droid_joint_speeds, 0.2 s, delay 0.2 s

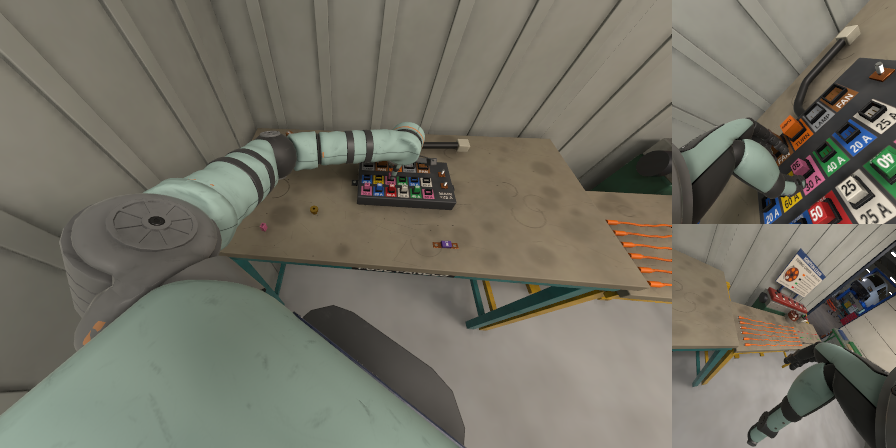R joints 110 123 -88 121 -121 93 -161, 357 -473 377, 0 0 -100, 91 -42 0, 81, tips 13 -10 103, 18 89 104, 3 90 105. L joints 60 39 -59 79 61 -98 115, 599 211 77, 2 1 -100, -84 -54 -2, 21, tips 13 -16 104, 13 -63 105, 6 -37 62. Torso joints 338. Base. Camera 73 40 576, 44 33 -83, 57 -82 -3

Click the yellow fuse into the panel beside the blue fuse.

[0.00, -0.01, 0.00, 0.00, 0.00, 0.00, 0.00, 0.00, 0.000, 0.000, 0.000, 0.000, 0.000, 0.000, 0.000, 0.000, 0.000, 0.05, 0.04, 0.06, 0.06, 0.11, -0.13, 0.02, 0.74, 0.000, 0.000, 0.000, 0.000, 0.000, 0.000, 0.000, 0.000, 0.000, 0.000, 0.000, 0.000, 0.00]
